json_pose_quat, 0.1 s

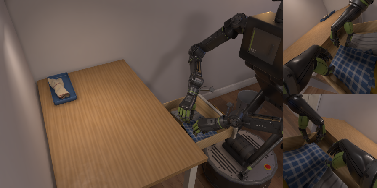R 470 -43 750, 11 27 -96, 88 42 22, 24, tips 15 27 124, 21 66 125, 4 66 125, -12 67 121, -27 68 109. L 468 56 749, 6 -28 -96, -77 59 -22, 24, tips 15 -27 124, 21 -66 125, 4 -67 126, -12 -67 121, -28 -69 109. Base. Camera 1093 729 1672, -32 -73 -60, -91 42 -4
{"right": {"position": [0.470, -0.043, 0.750], "rotation": [0.024, -0.516, -0.844, -0.147], "gripper": 0.024, "thumb": [0.015, 0.027, 0.124], "index": [0.021, 0.066, 0.125], "middle": [0.004, 0.066, 0.125], "ring": [-0.012, 0.067, 0.121], "little": [-0.027, 0.068, 0.109]}, "left": {"position": [0.468, 0.056, 0.749], "rotation": [0.033, 0.428, -0.892, 0.140], "gripper": 0.024, "thumb": [0.015, -0.027, 0.124], "index": [0.021, -0.066, 0.125], "middle": [0.004, -0.067, 0.126], "ring": [-0.012, -0.067, 0.121], "little": [-0.028, -0.069, 0.109]}, "base": [0.000, 0.000, 0.000]}

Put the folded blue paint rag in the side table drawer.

{"right": {"position": [0.475, -0.044, 0.753], "rotation": [0.010, -0.516, -0.840, -0.165], "thumb": [0.015, 0.027, 0.125]}, "left": {"position": [0.473, 0.057, 0.753], "rotation": [0.023, 0.428, -0.889, 0.160], "gripper": 0.025, "thumb": [0.015, -0.028, 0.124], "little": [-0.027, -0.069, 0.109]}}
